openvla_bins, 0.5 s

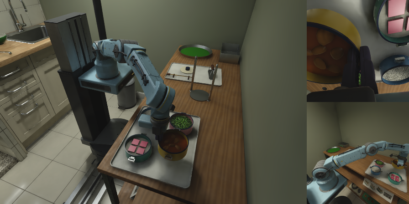R 24 136 684, 1 79 61, -95 -18 25, 3. Camera 659, 0 -79 -61

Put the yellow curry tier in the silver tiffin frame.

127 108 112 128 128 128 0
